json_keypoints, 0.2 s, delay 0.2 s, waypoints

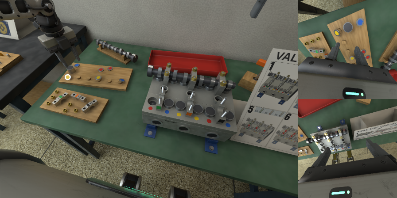R 468 -178 350, 0 0 -100, 0 -100 0, 110. L 488 459 99, 0 -1 -100, 89 -46 0, 46. Base. Head 14 53. Camera 111 18 461, 58 15 -80, 25 -97 0
{"right": {"points": [468.1, -178.1, 469.8, 468.2, -113.1, 349.8, 468.2, -243.1, 349.8]}, "left": {"points": [487.7, 459.5, 218.5, 516.9, 443.4, 98.6, 458.2, 474.2, 98.5]}, "base": [0.0, 0.0, 0.000], "head": [0.252, 0.931]}

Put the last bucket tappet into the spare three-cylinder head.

{"right": {"points": [468.2, -178.1, 469.7, 468.2, -113.1, 349.7, 468.2, -243.1, 349.7]}, "left": {"points": [502.3, 506.2, 205.2, 530.6, 489.6, 85.1, 473.1, 522.6, 85.3]}, "base": [-0.1, 0.0, 0.000]}
